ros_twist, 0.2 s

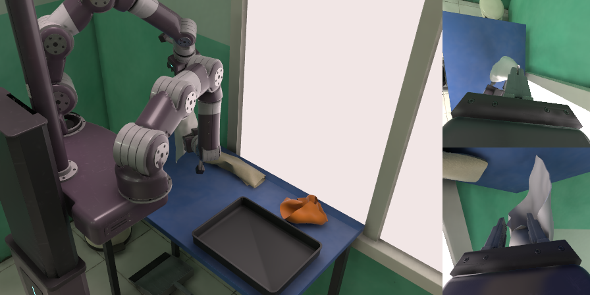R 479 94 128, 45 82 -37, -88 47 -3, 44. L 474 123 345, 27 37 -89, 96 -16 22, 2. Base. Camera -444 -913 1041, 60 56 -58, 69 -72 1

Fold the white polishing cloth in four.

right_twist: {linear: {x: 0.001, y: 0.002, z: 0.000}, angular: {x: 0.00, y: 0.00, z: 0.00}}
right_gripper: {position: 0.044}
left_twist: {linear: {x: 0.000, y: 0.000, z: 0.000}, angular: {x: 0.00, y: 0.00, z: 0.00}}
left_gripper: {position: 0.005}
cmd_vel: {linear: {x: 0.000, y: 0.000}, angular: {z: 0.00}}
